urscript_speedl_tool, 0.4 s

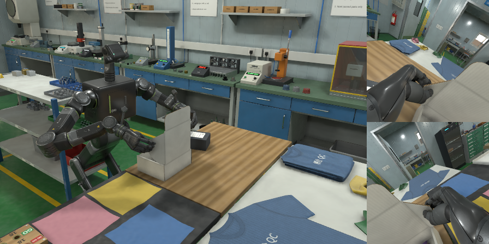R -144 623 1314, 87 44 23, 26 0 -97, 0, tips 15 41 123, 21 55 125, 4 56 125, -13 56 122, -28 53 110. L 41 621 1558, 3 44 -90, -100 0 -3, 0, tips 15 -39 124, 22 -53 125, 4 -53 124, -13 -53 122, -28 -51 109. Base. Camera 1659, 0 36 93, 100 -1 0

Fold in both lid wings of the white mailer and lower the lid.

speedl(in_tool([0.002, -0.028, 0.002, -0.43, -0.01, 0.20]), a=5) # right
rq_move(254) # right
set_thumb([0.000, 0.000, 0.000]) # right
set_index([-0.001, -0.003, -0.001]) # right
set_middle([0.000, 0.000, 0.000]) # right
set_ring([0.000, 0.000, 0.000]) # right
set_little([0.000, 0.000, 0.000]) # right
speedl(in_tool([0.001, 0.027, 0.002, 0.44, 0.01, -0.20]), a=5) # left
rq_move(255) # left
set_thumb([0.000, 0.000, 0.000]) # left
set_index([0.000, 0.000, 0.000]) # left
set_middle([0.000, 0.000, 0.000]) # left
set_ring([0.000, 0.000, 0.000]) # left
set_little([0.000, 0.000, 0.000]) # left
set_base([0.000, 0.000, 0.000])
